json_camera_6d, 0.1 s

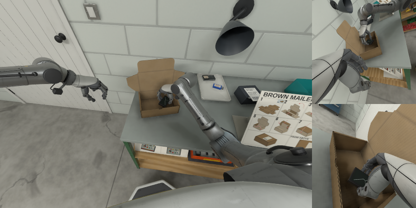R 59 -22 804, 0 63 78, -83 -44 35, 46, tips 13 19 134, 25 82 136, 7 82 135, -11 46 61. L -298 -31 637, 0 63 78, -87 39 -31, 34, tips 14 -25 134, 25 -76 136, 7 -76 135, -11 -43 72. Base. Head -13 51. Camera 1441, 0 -63 -78
{"right": {"position": [0.059, -0.022, 0.804], "rotation": [-0.559, 0.647, -0.520, -0.829, -0.435, 0.350], "gripper": 0.046, "thumb": [0.013, 0.019, 0.134], "index": [0.025, 0.082, 0.136], "middle": [0.007, 0.082, 0.135], "ring": [-0.011, 0.046, 0.061]}, "left": {"position": [-0.298, -0.031, 0.637], "rotation": [0.496, 0.677, -0.544, -0.868, 0.388, -0.309], "gripper": 0.034, "thumb": [0.014, -0.025, 0.134], "index": [0.025, -0.076, 0.136], "middle": [0.007, -0.076, 0.135], "ring": [-0.011, -0.043, 0.072]}, "base": [0.000, 0.000, 0.000], "head": [-0.228, 0.890]}

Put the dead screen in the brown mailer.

{"right": {"position": [0.058, -0.008, 0.822], "rotation": [-0.559, 0.648, -0.517, -0.829, -0.438, 0.349], "gripper": 0.032, "thumb": [0.014, 0.044, 0.128], "index": [0.025, 0.069, 0.133], "middle": [0.006, 0.070, 0.132], "ring": [-0.011, 0.046, 0.061]}, "left": {"position": [-0.298, -0.031, 0.637], "rotation": [0.496, 0.676, -0.544, -0.868, 0.388, -0.310], "gripper": 0.034, "thumb": [0.015, -0.025, 0.134], "index": [0.025, -0.076, 0.136], "middle": [0.007, -0.076, 0.135], "ring": [-0.011, -0.043, 0.072]}, "base": [0.000, 0.000, 0.000], "head": [-0.228, 0.890]}
